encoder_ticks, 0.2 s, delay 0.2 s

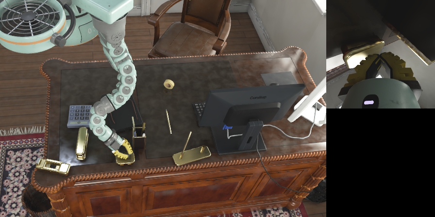R joints 112 -5 -21 22 -1 -35 96, 481 -171 58, 77 18 -61, 21 83 51, 0. Torso joints 728. Camera 1015 -814 1503, -31 53 -79, 80 59 8
3320,1990,1804,2302,2040,1648,3137,0,728

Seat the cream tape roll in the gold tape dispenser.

3170,1987,1752,2349,1990,1622,3134,40,728
